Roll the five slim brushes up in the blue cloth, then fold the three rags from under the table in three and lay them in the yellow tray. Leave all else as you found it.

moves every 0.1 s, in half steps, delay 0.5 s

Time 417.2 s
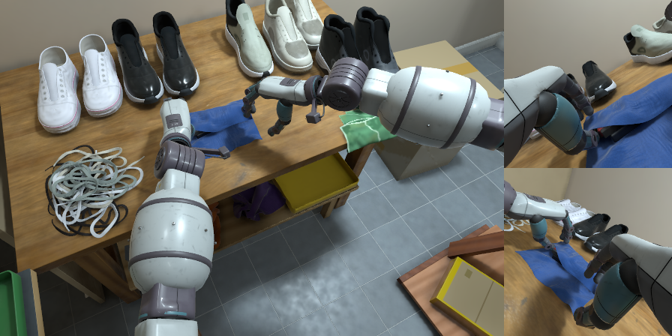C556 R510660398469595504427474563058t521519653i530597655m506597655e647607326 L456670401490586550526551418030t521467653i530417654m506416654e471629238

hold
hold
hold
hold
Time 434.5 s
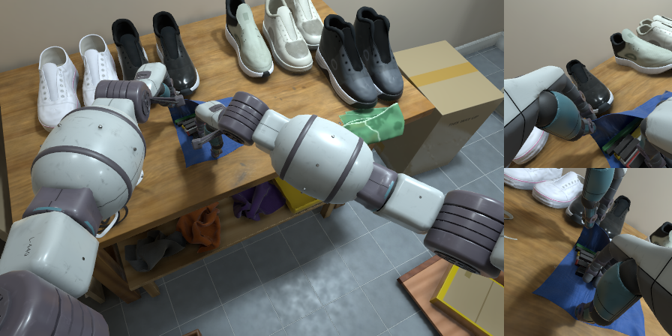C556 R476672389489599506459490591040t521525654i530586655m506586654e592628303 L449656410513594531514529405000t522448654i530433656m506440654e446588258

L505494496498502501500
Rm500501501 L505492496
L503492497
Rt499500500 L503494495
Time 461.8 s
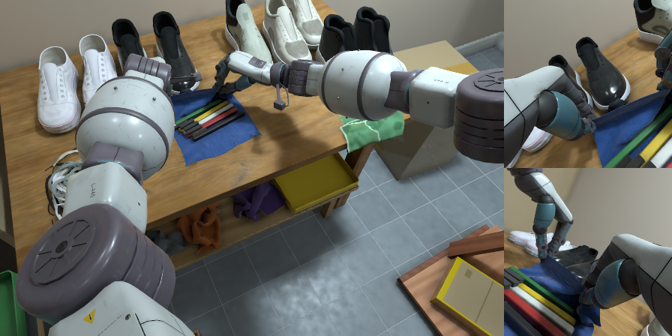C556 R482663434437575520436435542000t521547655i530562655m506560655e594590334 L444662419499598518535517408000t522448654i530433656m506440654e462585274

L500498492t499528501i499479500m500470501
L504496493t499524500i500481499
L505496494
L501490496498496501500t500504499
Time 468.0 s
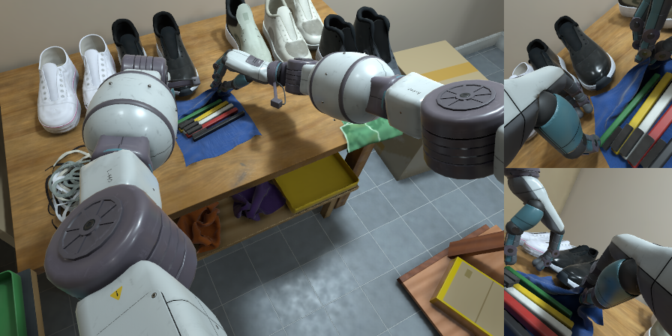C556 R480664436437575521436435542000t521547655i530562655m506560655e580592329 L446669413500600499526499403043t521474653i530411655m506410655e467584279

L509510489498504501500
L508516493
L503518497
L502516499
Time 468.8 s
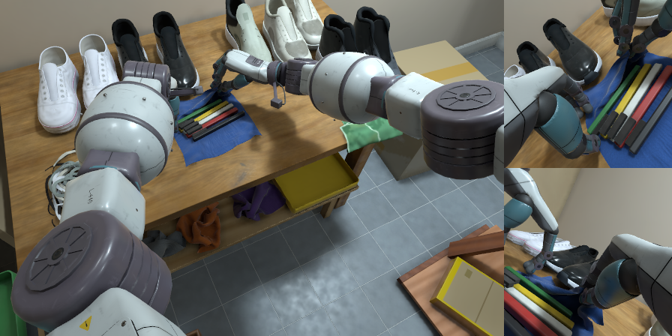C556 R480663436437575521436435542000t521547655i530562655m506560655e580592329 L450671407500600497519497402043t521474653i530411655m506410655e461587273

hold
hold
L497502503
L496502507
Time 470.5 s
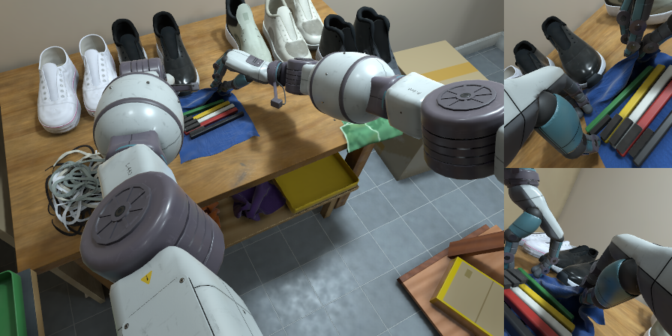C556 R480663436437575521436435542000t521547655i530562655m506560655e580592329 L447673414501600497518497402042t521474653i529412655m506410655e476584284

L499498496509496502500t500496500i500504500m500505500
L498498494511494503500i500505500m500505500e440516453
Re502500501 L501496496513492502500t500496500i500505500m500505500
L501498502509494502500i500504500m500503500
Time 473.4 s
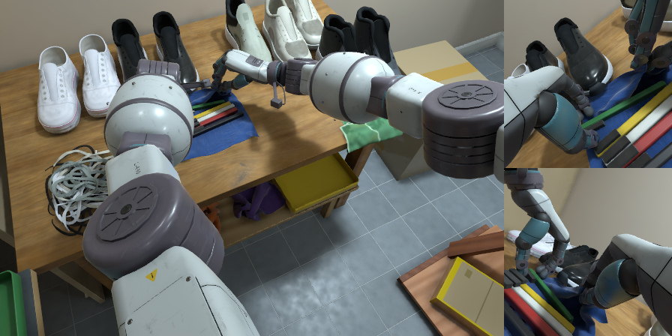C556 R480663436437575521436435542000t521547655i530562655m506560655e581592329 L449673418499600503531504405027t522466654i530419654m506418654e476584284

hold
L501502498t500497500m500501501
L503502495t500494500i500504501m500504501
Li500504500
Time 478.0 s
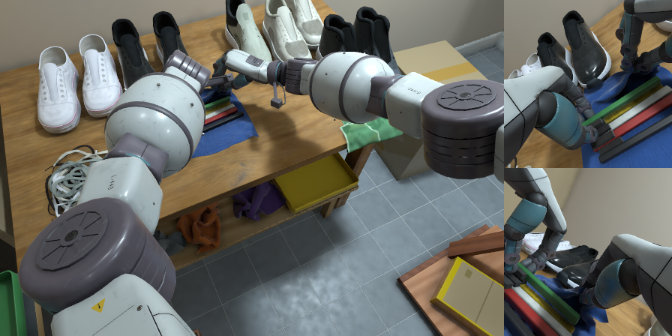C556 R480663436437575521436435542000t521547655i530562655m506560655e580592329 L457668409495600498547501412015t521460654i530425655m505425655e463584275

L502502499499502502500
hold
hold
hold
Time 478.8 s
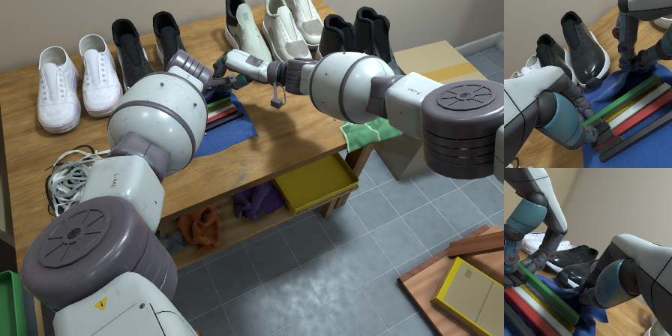C556 R480663436437575521436435542000t521547655i530562655m506560655e580592329 L457668409492600497546501411015t522460654i530424655m505425655e463584276

hold
Lt500501500i500499500m500499500
Lt500501500m500499500
Lt500503500i500497500m500497500
Lt500506500i500494500m500494500
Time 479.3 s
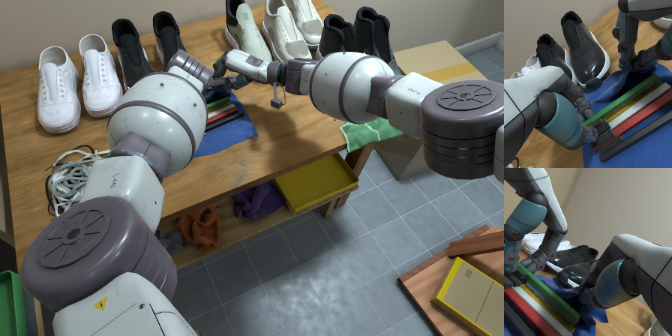C556 R480663436437575521436435542000t521547655i530562655m506560655e580592329 L457668409493600497546501411017t521461654i530423655m505424655e463584276

Lt500506499i500495500m500496499
Li500499500
Lt500500499
Lm501500500
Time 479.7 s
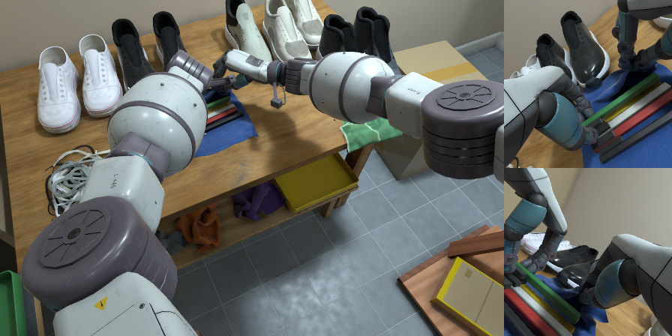C556 R480663436437575521436435542000t521547655i530562655m506560655e580592329 L457668409493600497546501411019t521462654i530422655m505422656e463584276

L500498500t500498500
hold
hold
Lm500501500
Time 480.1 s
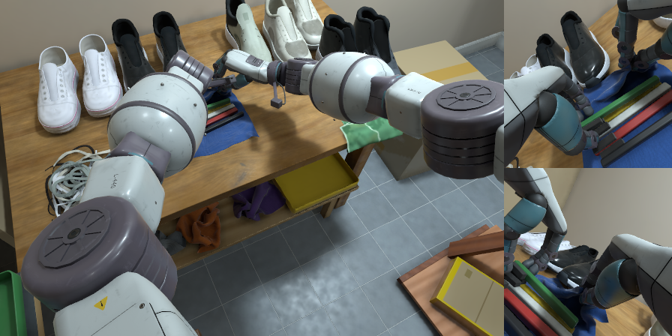C556 R480663436437575521436435542000t521547655i530562655m506560655e580592329 L457668409493600497546501411029t521467653i530418655m505418655e463584276

hold
hold
L500496500
L500490500
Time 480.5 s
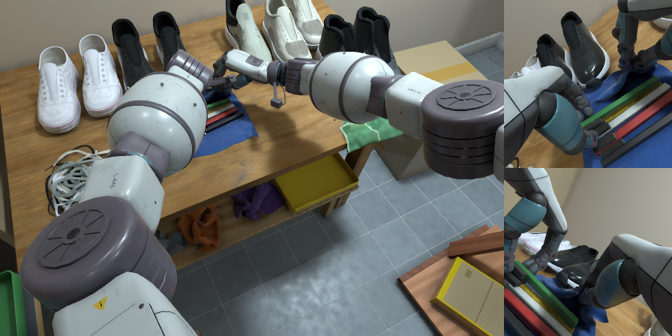C556 R480663436437575521436435542000t521547655i530562655m506560655e580592329 L457668409493600497546501411026t521465653i530418655m506419655e463584276

L500484500
L499484498
L499482498
L500482500
L501484502
L501490502
hold
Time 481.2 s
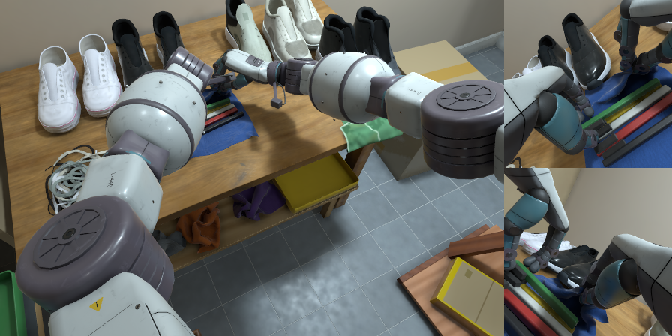C556 R480663436437575521436435542000t521547655i530562655m506560655e580592329 L457666409493600497545501411026t521465653i530418655m506419655e462583276

L500498500
hold
hold
L503500495500508500500t500504501i500497500m500496500
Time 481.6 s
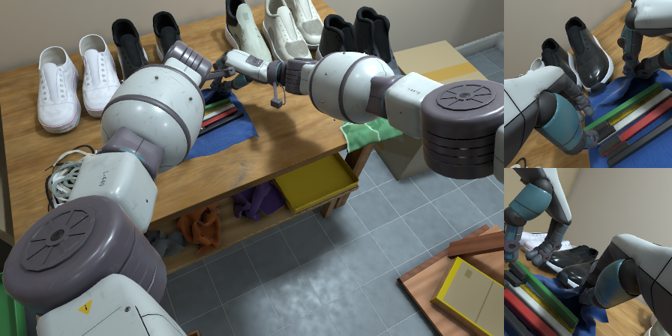C556 R480663436437575521436435542000t521547655i530562655m506560655e580592329 L457662409492600497546501411026t521465653i530418655m506419655e460582275

L505502490500516500500i500496500m500495500
L507502483501522498500t500504500
L508504479501528498500e464498469
Re503500503 L510504476501532496500e463496467
L510504476501532496500
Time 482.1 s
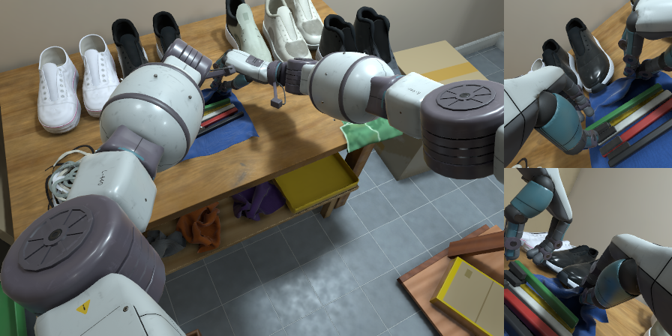C556 R480663436437575521436435542000t521547655i530562655m506560655e580592329 L457662409492600497544501410028t521466653i530418655m506418655e460582274

L510502478503532495500
L508504477503534495500
L508504477501534496500
L510502478501532496500
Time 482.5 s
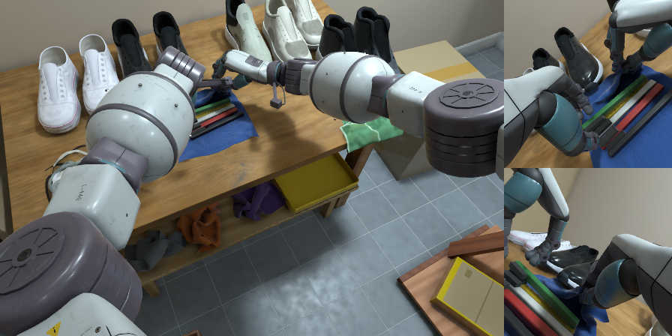C556 R480663436437575521436435542000t521547655i530562655m506560655e581591329 L459662405493600499528501404035t521470653i530415655m506414655e455582270

L510502478501532496500
L510504478501532496500
L508504479501532496500
L510504476500532494500e492504488
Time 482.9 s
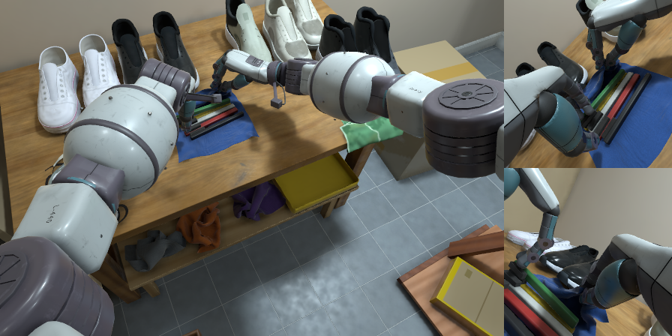C556 R480663436437575521436435542000t521547655i530562655m506560655e581591329 L461663400495600502501502400035t521470653i530414655m506414655e447582263

L510506476500532494500
L508506479501532496500
L509510483501532498500
L508510485499532498500
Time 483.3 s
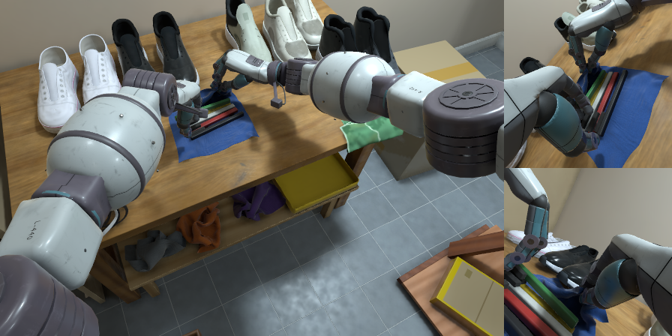C556 R480663436437575521436435542000t521547655i530562655m506560655e581591329 L463664396498600504478504403035t521470653i530414655m506414655e445584259

L507514488499532498500
L505516488499534498500
L505516488499532498500
L505514490500532500500
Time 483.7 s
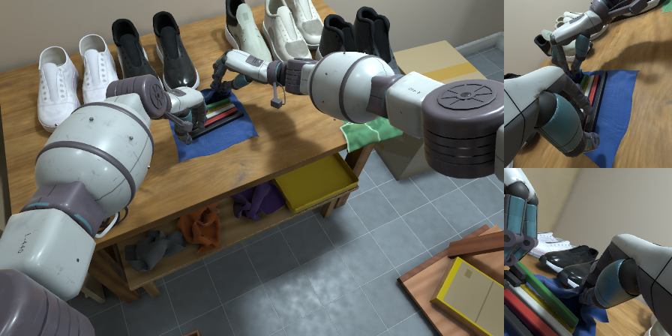C556 R480664436437575521436435542000t521547655i530562655m506560655e581591329 L465665391502600505458505409035t521470653i530414655m506414655e444585257

L505518490500528500500
L503522491500524500500
L503524495
L500520500498504501500
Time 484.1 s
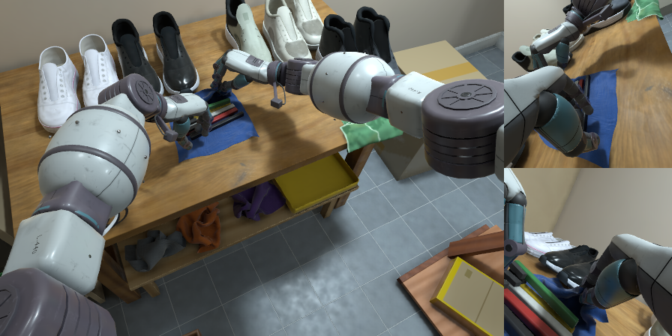C556 R480664436438575521436435542000t521547655i530562655m506560655e581591329 L466667389504600504437506422035t521470653i530414655m506414655e448589259

L500512500
hold
Lt500499500
hold
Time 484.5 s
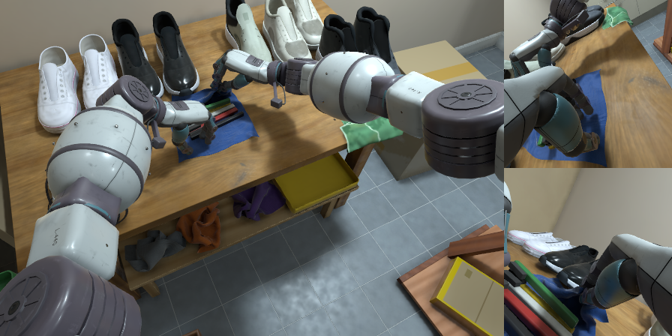C556 R480663436438575521436435542000t521547655i530562655m506560655e581591329 L468672387505600504424506436035t521470653i530414655m506414655e453591263

Lt501501501i500498500m500499500
L498506501500492500500t501502501m500498500e492498494
Re500500500 L499506502500486500500e486498488
L497508503500484500500t501502500
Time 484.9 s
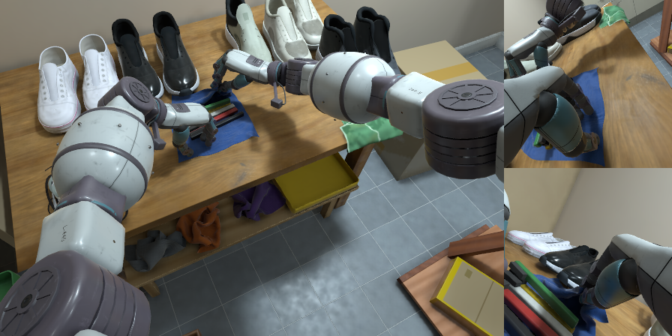C556 R480663436437575521436435542000t521547655i530562655m506560655e581591329 L468673386504600503423506436035t521470653i530414655m506414655e455591264

L499508502500484500500
L499508502500482500500
L499506502500484500500t501502500
L498506501502490499500
hold
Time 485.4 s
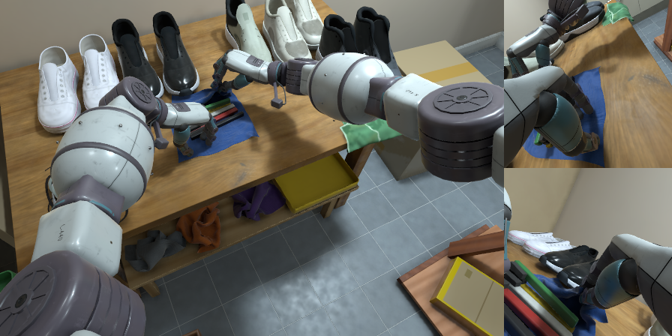C556 R480664436437575521436435542000t521547655i530562655m506560655e580592328 L467673387504600503427505432037t521470654i530413655m506412655e453590264

hold
Lt502501501
L500506500500498500500t502503501i500498500m500498500
L498506501500494500500t502504501i500497500
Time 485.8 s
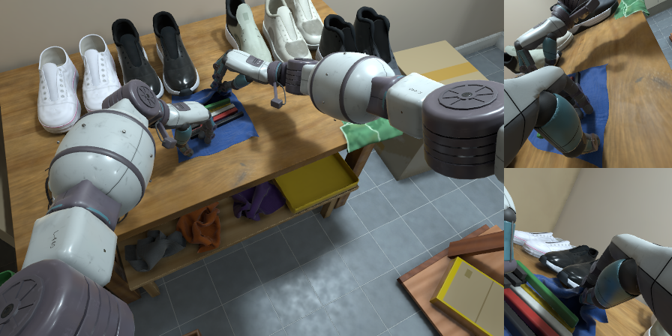C556 R480663436437575521436435542000t521547655i530562655m506560655e580592329 L467673388503600503435504424039t521472653i530413655m506412655e451591261

L499506502500488500500t502505500
L499506502500484500500m500499500
L499506502500484500500
L497506503502484499500
L496506501502486499500
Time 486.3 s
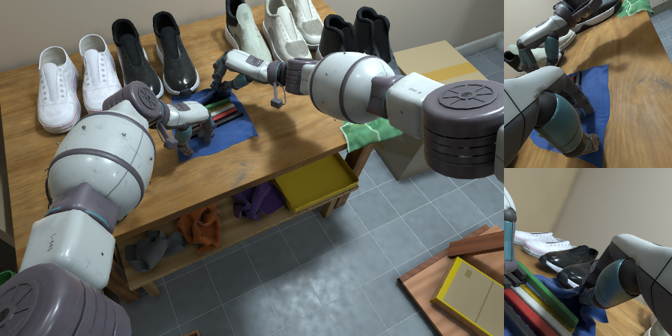C556 R480663436437575521436435542000t521547655i530562655m506560655e580592329 L467673388503600503436504423040t521472653i530412655m506412655e450591261

hold
L500506500499496498500
hold
hold
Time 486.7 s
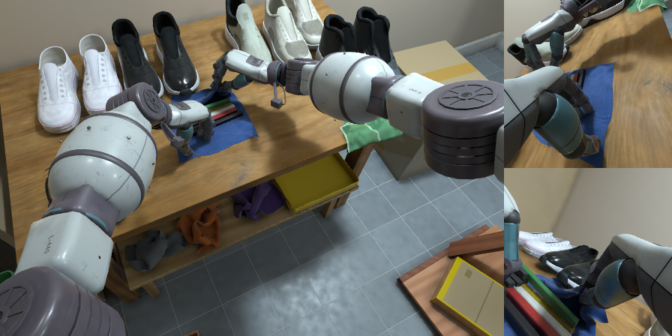C556 R480663436437575521436435542000t521547655i530562655m506560655e580592329 L467673389502600503444503417045t522475653i530410655m506410655e449590259

L500506500500494500500t501503501i500498500m499497500
L499506502500488500500t501505501i500497500m499495500
L499506502502486499500
L499506502502488499500t501504500e492494494
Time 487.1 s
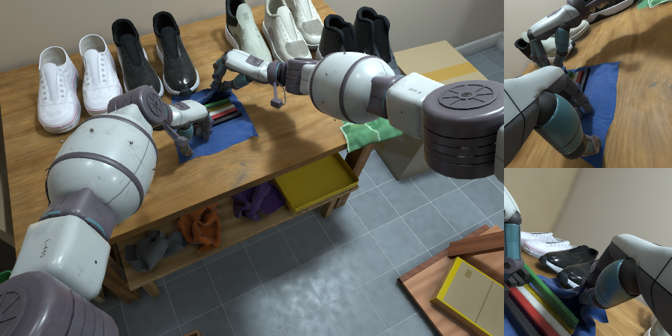C556 R480663436437575521436435542000t521547655i530562655m506560655e580592329 L466673389502600503449504414045t522475653i530410655m506410655e448590259

Re501500502 L496506501500488500500m500499500
L497506503500488500500m501500500
Lm501501500
L500506500502496499500
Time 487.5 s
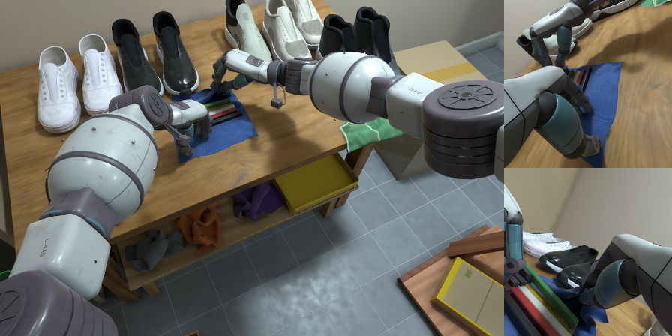C556 R480663436437575521436435542000t521547655i530562655m506560655e580592329 L466673390502600503453503412048t522477653i530408655m505408655e448590258

Lt501501500
Lt501500500
hold
Lt501499501
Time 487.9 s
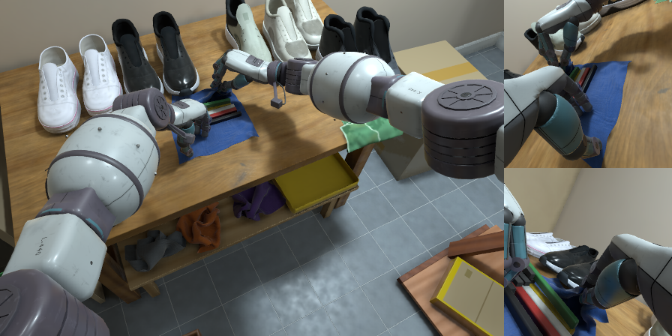C556 R480663436437575521436435542000t521547655i530562655m506560655e581591329 L466673390501600503461503408053t522479653i530407655m506406655e447588258

hold
hold
L501496496t501499500
L503486497500498500500
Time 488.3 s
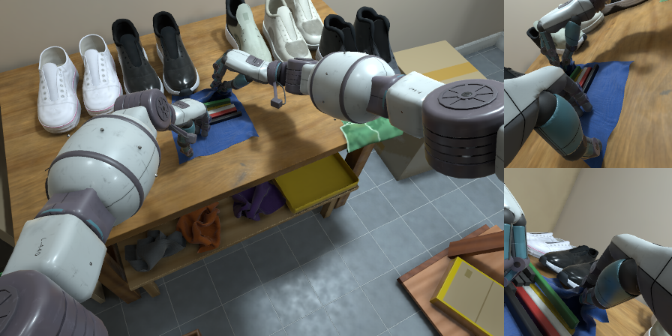C556 R480663436437575521436435542000t521547655i530562655m506560655e581591329 L466673390501600503462503408052t521479653i530407655m506406655e446588258

L506478505500488500500
L512476511502480499500t499499500
L511488507
L503496503500494500500
hold
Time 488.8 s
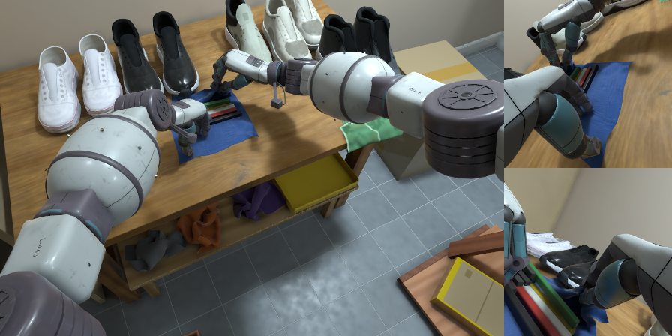C556 R480664436437575521436436542000t521547655i530562655m506560655e581592329 L466672390501600503462503408051t522478654i530407655m506406655e446588257

hold
hold
L507496510500486500500t500497500i500503500m500502500
L515490521500472500500t500494500i500506500m500505500
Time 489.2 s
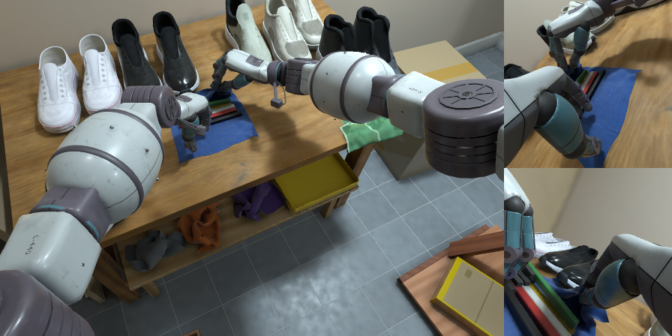C556 R480663436437575521436435542000t521547655i530562655m506560655e581591329 L468669391501600504471504404050t521477654i530407655m506406655e444585257

L520486525500468500500i500506500e508484519
Re497502497 L518488526500466500500t500496500i500504500m500505500
L518490524501466502500t500496499i500503499m500501500
L518494524499466502500t500499500i500501500m500501500
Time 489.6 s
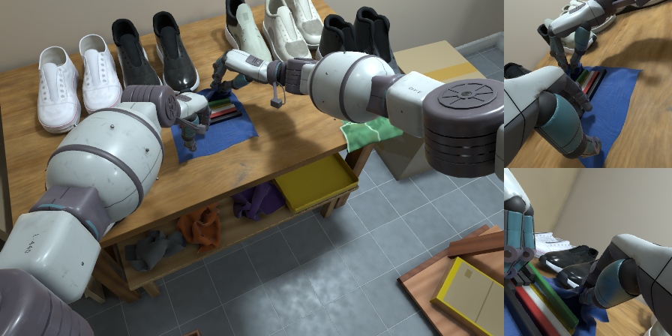C556 R480663436437575521436435542000t521547655i530562655m506560655e581591329 L467669392501600503472503404050t521477654i530407655m506406655e444585257

L518496524499466502500m500501500
L515502523500466500500t500501500
L515510521500466500500
L516512518498466501500
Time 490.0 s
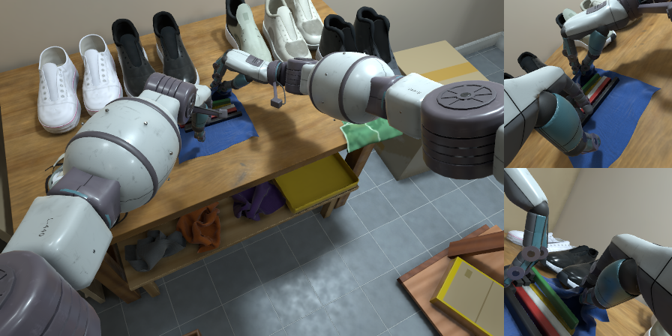C556 R480664436437575521436435542000t521547655i530562655m506560655e581592329 L472666397500600503499503400037t521471654i530414655m506412655e447583262

L513508515499472502500
L507506510499482502500e523500520
Re501500502 L506504505498492501500
hold
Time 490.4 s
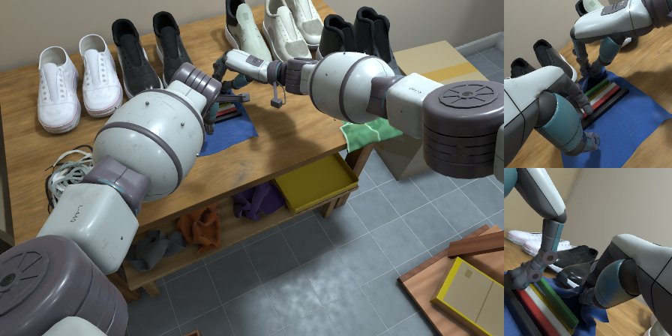C556 R480663436437575521436435542000t521547655i530562655m506560655e580592329 L474666402500600502521502402037t521471654i530414655m506413655e451585265

hold
hold
hold
hold
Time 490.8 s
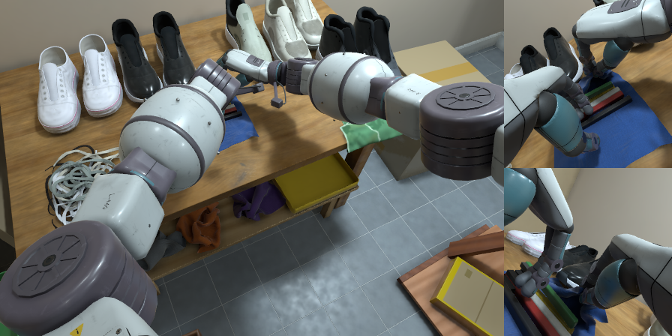C556 R480663436437575521436435542000t521547655i530562655m506560655e580592328 L477667405499600501538501408037t521471653i530414655m506413654e458586271

L501504502
L501506502
L500508500
L498508501
L498510501
L501508502
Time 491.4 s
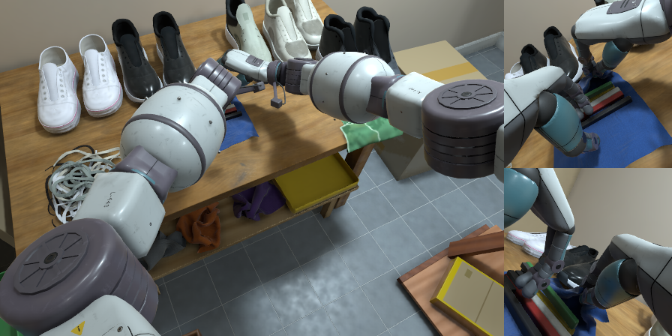C556 R480663436437575521436435542000t521547655i530562655m506560655e581591329 L477667404499600501538501408037t521471653i530414655m506413654e458586271

L502508499
L501508498
L501508496
L502506493
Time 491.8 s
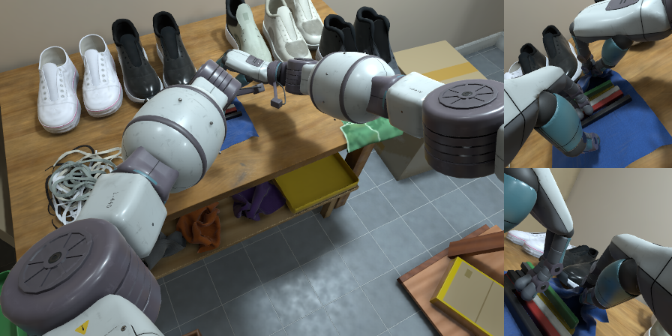C556 R480663436437575521436435542000t521547655i530562655m506560655e581591329 L477669405499600501538501408037t521471653i530414655m506413654e459587271

L504508493
L503504495
L504504493
L504506493
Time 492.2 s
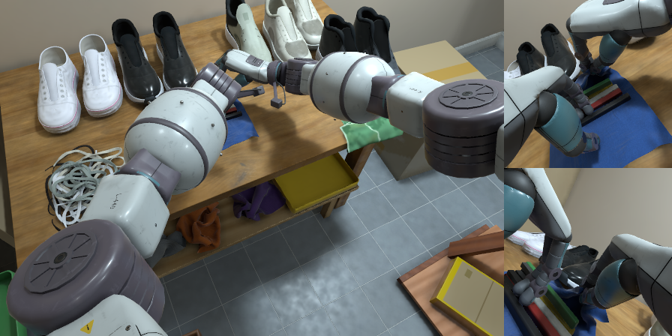C556 R480663436437575521436435542000t521547655i530562655m506560655e581591329 L477670405499600501538501408037t521471653i530414655m506413654e459588271

L503504495
L501502498
L499502498
hold
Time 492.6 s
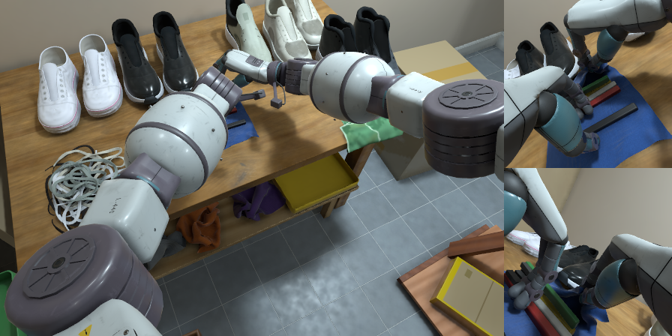C556 R480663436437575521436435542000t521547655i530562655m506560655e581591329 L477672403499600501538501408037t521471653i530414655m506413654e459589270

hold
hold
L495498497t500496500i500505500m500503500
L488496495t500495500i500506500m500505500
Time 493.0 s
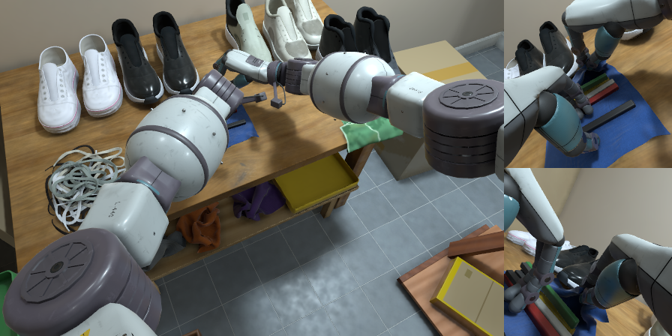C556 R480663436437575521436435542000t521547655i530562655m506560655e581591329 L478672402499600501538501408037t521471653i530414655m506413654e458589269

L479494492498502499500t500495500m500505500
L474494491t500498500m500501500
L472496490t500494499i500504499m500501500e483490491
L474500489t500501500i500501500
L472500490t500497499i500502499m500502499
